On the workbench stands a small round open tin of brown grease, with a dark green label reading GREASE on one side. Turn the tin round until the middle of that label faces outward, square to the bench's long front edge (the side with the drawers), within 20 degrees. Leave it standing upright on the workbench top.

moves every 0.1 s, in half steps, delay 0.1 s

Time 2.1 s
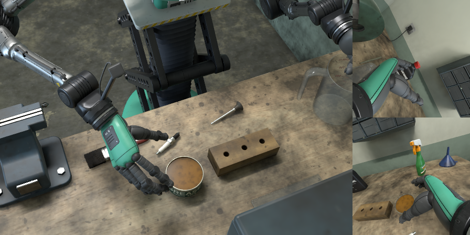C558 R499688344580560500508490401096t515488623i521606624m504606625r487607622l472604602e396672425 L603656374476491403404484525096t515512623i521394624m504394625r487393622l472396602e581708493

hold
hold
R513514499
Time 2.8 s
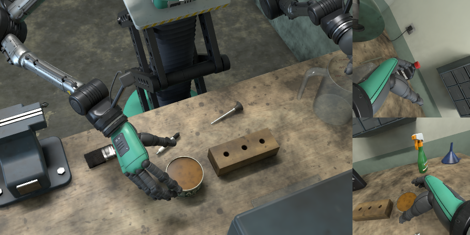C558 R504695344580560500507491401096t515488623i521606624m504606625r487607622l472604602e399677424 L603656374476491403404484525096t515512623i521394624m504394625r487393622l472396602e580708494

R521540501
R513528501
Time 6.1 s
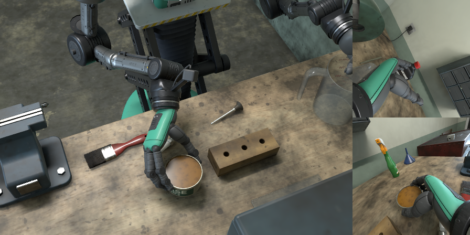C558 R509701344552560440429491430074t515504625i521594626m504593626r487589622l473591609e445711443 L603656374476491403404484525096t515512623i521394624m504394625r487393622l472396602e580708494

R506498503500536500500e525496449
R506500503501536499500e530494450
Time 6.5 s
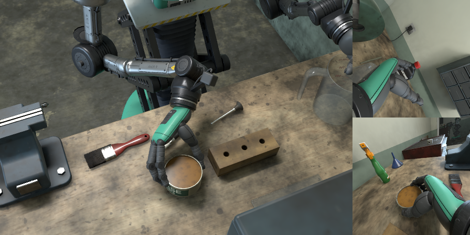C558 R509701344533560427412491453074t515504625i521594626m504593626r487589622l473591609e451710433 L603656374476491403404484525096t515512623i521394624m504394625r487393622l472396602e580708494

R504508501500530500500
R504508501500522500500e535496490
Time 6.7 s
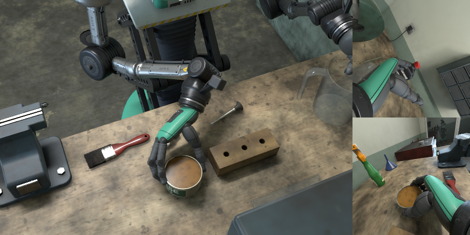C558 R509702344523560423407491465074t515504625i521594626m504593626r487589622l473591609e457710431 L603656374476491403404484525096t515512623i521394624m504394625r487393622l472396602e580708494

R501508501501512501500e517498491
R500508500
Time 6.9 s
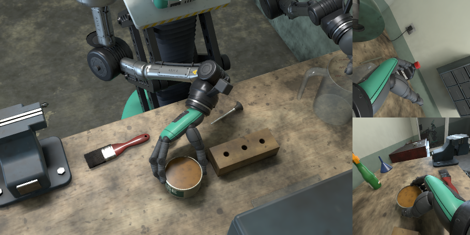C558 R509703344516560421404490474074t515504625i521594626m504593626r487589622l473591609e461709431 L603656374476491403404484525096t515512623i521394624m504394625r487393622l472396602e580708494

R500504500501500499500
hold
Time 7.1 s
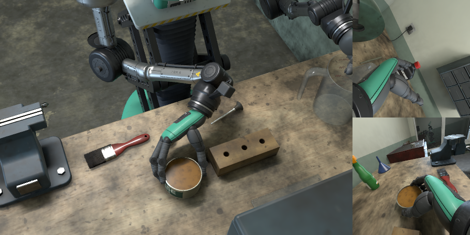C558 R509704344514560422404490475074t515504625i521594626m504593626r487589622l473591609e462709430 L603656374476491403404484525096t515512623i521394624m504394625r487393622l472396602e580708494

hold
Rt503526498i499484500m500493499
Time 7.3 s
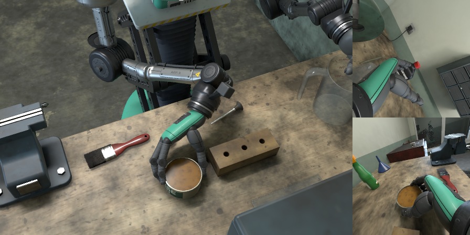C558 R509704344514561422404491475074t515504625i521594626m504593626r487589622l473591609e462709430 L603656374476491403404484525096t515512623i521394624m504394625r487393622l472396602e580708494

Rt501509500i500495501m500498500r500499500
Rt500499500i500501500m500501500r500501500
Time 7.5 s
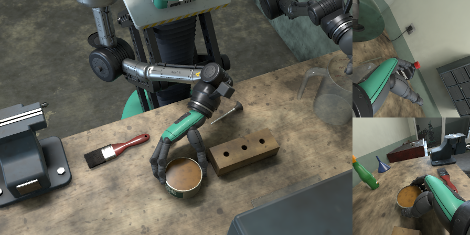C558 R509704344514561422404491475074t515504625i521594625m504593625r487588622l473591609e462709430 L603656374476491403404484525096t515512623i521394624m504394625r487393622l472396602e580708494

Ri500501500m500502500r500502500l500501499
Rt500499500i500502500m500502500r500503500l500502499
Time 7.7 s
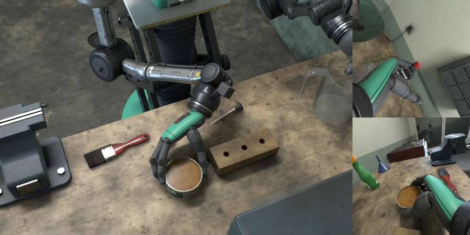C558 R509704344514561422404491475077t515502625i521595626m504594625r487589622l473591609e462709430 L603656374476491403404484525096t515512623i521394624m504394625r487393622l472396602e580708494

Rt500499500i500502500m500503500r500503500l500504499
Rt500494500i500505500m500506500r500507500l500507498
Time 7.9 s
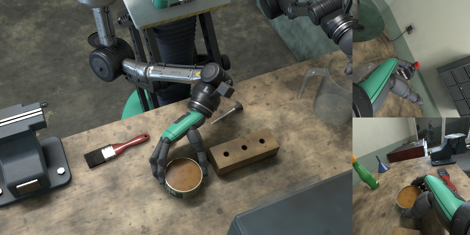C558 R509704344514561422404491475079t515501625i521596625m504595625r487591622l473592608e462709430 L603656374476491403404484525096t515512623i521394624m504394625r487393622l472396602e580708494

Rt500492500i500503501m500507500r500511500l500509496
Rt500493499i500503500
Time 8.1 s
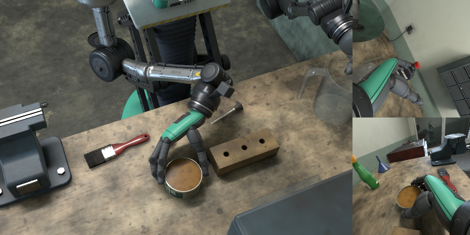C558 R509704344514561422404491475087t515497625i521600625m504599625r487596622l473597606e462709430 L603656374476491403404484525096t515512623i521394624m504394625r487393622l472396602e580708494

Rl499503498
R500498500t500498500
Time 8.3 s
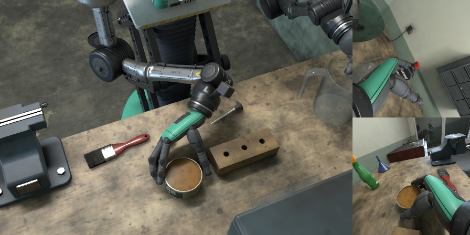C558 R509704344514561422404491475093t515493624i521601626m504602625r487602622l473602604e462709430 L603656374476491403404484525096t515512623i521394624m504394625r487393622l472396602e580708494

R500488500500498500500i500501500
R499478501500494500500
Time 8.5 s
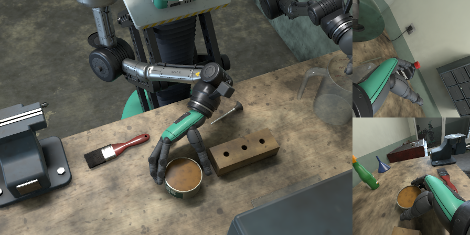C558 R509704344514561422404491475095t515492624i521602626m504602625r487602622l472601604e462709430 L603656374476491403404484525096t515512623i521394624m504394625r487393622l472396602e580708494

R497474500500482500500
R494474500499472501500
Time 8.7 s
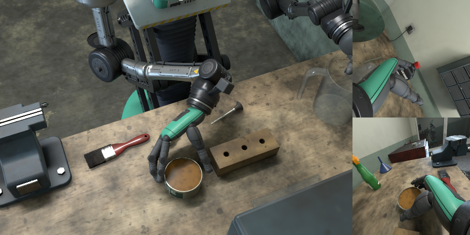C558 R509701344517561422405491472095t515492624i521602625m504602625r487602622l472601603e461709430 L603656374476491403404484525096t515512623i521394624m504394625r487393622l472396602e580708494

R493476499499466501500
R493482499500464500500
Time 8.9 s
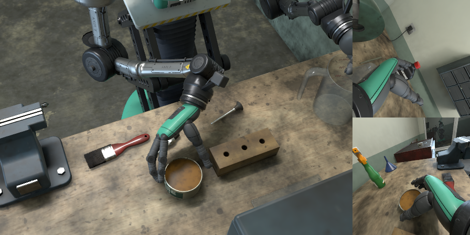C558 R509698344526560425409490461095t515492624i521602625m504602625r487602622l472601603e457709430 L603656374476491403404484525096t515512623i521394624m504394625r487393622l472396602e580708494

R496488499500464500500e435494503
R496494499499464501500e431490502
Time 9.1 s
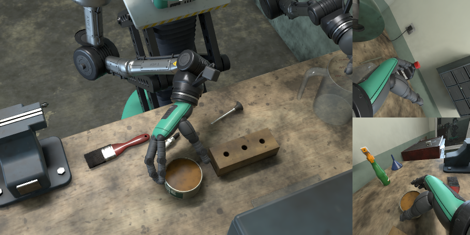C558 R509696344536561429415491448095t515492624i521602625m504602625r487602622l472601603e451709431 L603656374476491403404484525096t515512623i521394624m504394625r487393622l472396602e580708494

R496498499499464501500
R496500499500464500500
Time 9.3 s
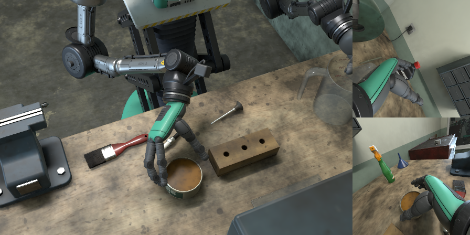C558 R509696344545561435423490437095t515492624i521602625m504602625r487602622l472601603e444708431 L603656374476491403404484525096t515512623i521394624m504394625r487393622l472396602e580708494

R494500497500464500500
R494500497500464500500
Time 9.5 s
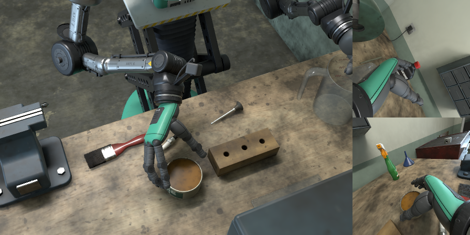C558 R509696344554561441432490427095t515492624i521602625m504602625r487602622l472601603e437707432 L603656374476491403404484525096t515512623i521394624m504394625r487393622l472396602e580708494

R497498497500464500500e431470493
R497498497499464501500
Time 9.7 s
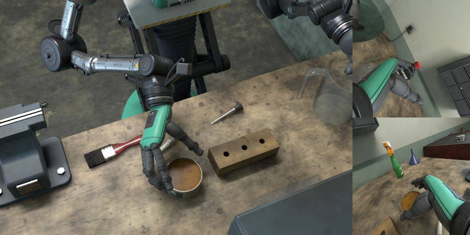C558 R509696344561561449443490419095t515492624i521602625m504602625r487602622l472601603e430705432 L603656374476491403404484525096t515512623i521394624m504394625r487393622l472396602e580708494

R497500497499464501500
R497500497500464500500
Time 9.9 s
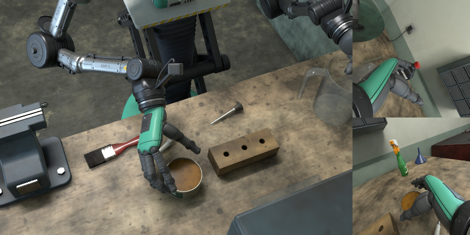C558 R509696344567561458454490412095t515492624i521602625m504602625r487602622l472601603e423701430 L603656374476491403404484525096t515512623i521394624m504394625r487393622l472396602e580708494

R497504497500464500500
R497508497500464500500
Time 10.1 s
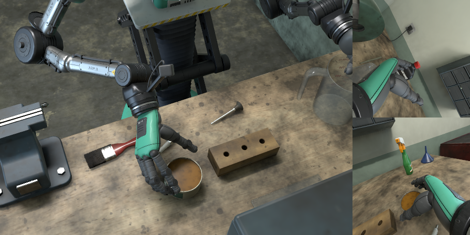C558 R509696344573561467467490406095t515492624i521602625m504602625r487602622l472601603e416696429 L603656374476491403404484525096t515512623i521394624m504394625r487393622l472396602e580708494

R499518496500462500500e442438476
R499522496500464500500e448434470
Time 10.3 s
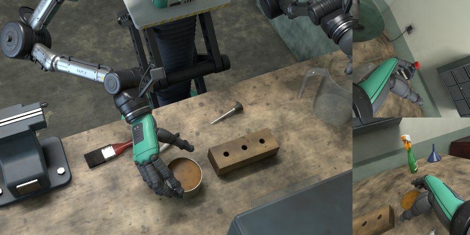C558 R509697344576561478480490403095t515492624i521602625m504602625r487602622l472601603e410691427 L603656374476491403404484525096t515512623i521394624m504394625r487393622l472396602e580708494

R499524496500472500500
R500522497500480500500
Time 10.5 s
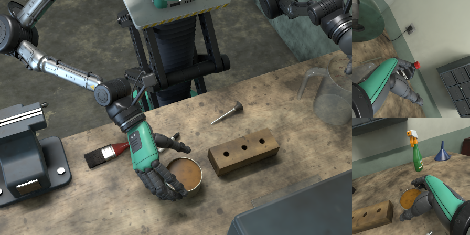C558 R508700344579561488492490401095t515492624i521602625m504602625r487602622l472601603e404684424 L603656374476491403404484525096t515512623i521394624m504394625r487393622l472396602e580708494

R499520499500488500500
R497516500
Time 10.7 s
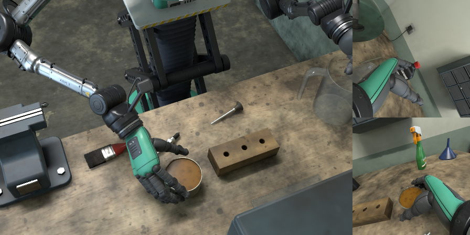C558 R508702344579560493499490401095t515492624i521602625m504602625r487602622l472601603e402680422 L603656374476491403404484525096t515512623i521394624m504394625r487393622l472396602e580708494

hold
hold
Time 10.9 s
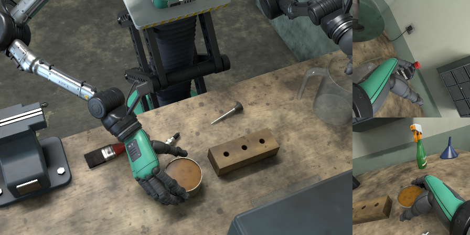C558 R508704344579560493500490401095t515492624i521602625m504602625r487602622l472601603e402679422 L603656374476491403404484525096t515512623i521394624m504394625r487393622l472396602e580708494

R500500500
hold
Rt500503500i500499500m500498500r500497500l501489505
Rt500509500i500494500m500492500r500492500
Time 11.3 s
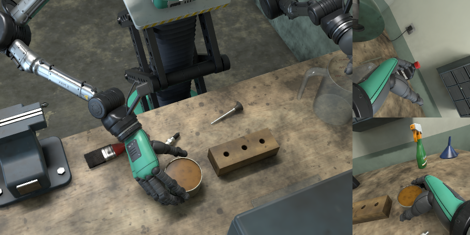C558 R508704344579560493500490401095t515492624i521602625m504602625r487602622l472601603e402679422 L603656374476491403404484525096t515512623i521394624m504394625r487393622l472396602e580708494

Rt500512500i500489500m500488500r500488500
Rt500507500i500494500m500494500r500496500l500501500
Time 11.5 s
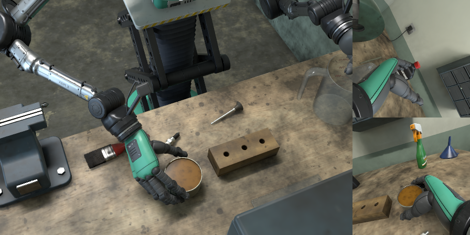C558 R508704344579560493499490401088t515496624i521599626m504599625r487599622l472593607e402679422 L603656374476491403404484525096t515512623i521394624m504394625r487393622l472396602e580708494

Rt500504501i500500501m500502500l500505499
Rt501517502i500495502m500501500
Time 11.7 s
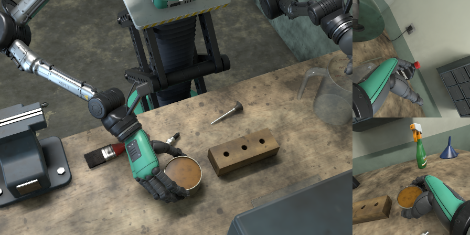C558 R508704344579560493499490401077t515502624i521594625m504593625r487592622l473592608e402679422 L603656374476491403404484525096t515512623i521394624m504394625r487393622l472396602e580708494

Rt502531499i500486502m501496500
Rt501530498i499483502m501494500
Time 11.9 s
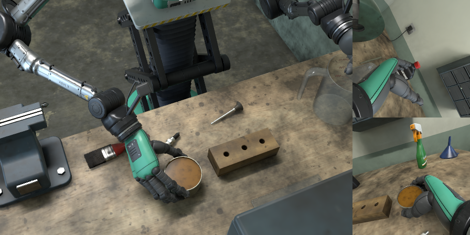C558 R508704344579560493499490401076t515504625i521596626m504595625r487594622l473594607e402679422 L603656374476491403404484525096t515512623i521394624m504394625r487393622l472396602e580708494

R500500500500502500500t501529496i499479500m500491499r500498500l499500500
R501494501500506500500l499499500
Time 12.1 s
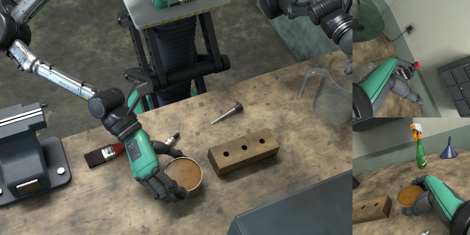C558 R508704344579560493499490401074t515507626i521597626m504595625r487594622l473594607e402679422 L603656374476491403404484525096t515512623i521394624m504394625r487393622l472396602e580708494

R501488501500512500500m500491500r500498500
R501484504500524500500t502530496i500481501
